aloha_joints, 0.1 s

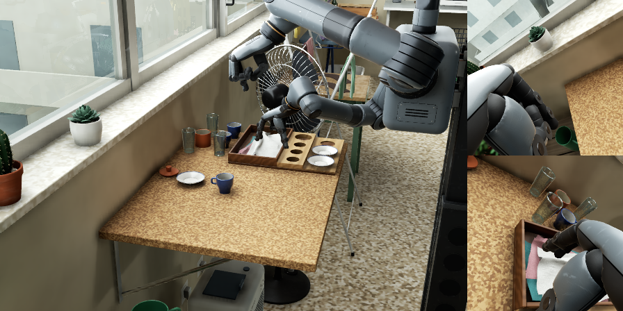R joints 12 23 -44 120 -12 -102 72, 486 -113 104, 1 0 -100, 89 -45 1, 96, tips 17 -13 122, 29 102 125, 6 106 124, -13 40 66. L joints 107 116 -84 122 -90 76 -134, 459 313 410, 1 0 -100, -96 -27 -1, 0, tips 23 -44 81, 23 -47 124, 6 -44 75, -13 -40 67. Torso joints 790. Base. Camera 91 1618 794, 27 -88 -39, -96 -29 0
[1.860, 2.022, -1.459, 2.132, -1.572, 1.324, -2.337, 0.00, 0.023, -0.044, 0.081, 0.023, -0.047, 0.124, 0.006, -0.044, 0.075, -0.013, -0.040, 0.067, 0.216, 0.393, -0.764, 2.090, -0.201, -1.775, 1.263, 1.00, 0.017, -0.013, 0.122, 0.029, 0.102, 0.125, 0.006, 0.106, 0.124, -0.013, 0.040, 0.066, 0.790, 0.000, 0.000, 0.000]

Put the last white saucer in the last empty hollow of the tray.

[1.860, 2.022, -1.459, 2.132, -1.571, 1.324, -2.337, 0.00, 0.023, -0.044, 0.081, 0.024, -0.047, 0.124, 0.006, -0.044, 0.076, -0.013, -0.040, 0.068, 0.335, 0.342, -0.771, 1.951, -0.132, -1.695, 1.198, 1.00, 0.017, -0.013, 0.122, 0.029, 0.106, 0.123, 0.006, 0.107, 0.124, -0.013, 0.040, 0.067, 0.790, 0.000, 0.000, 0.000]
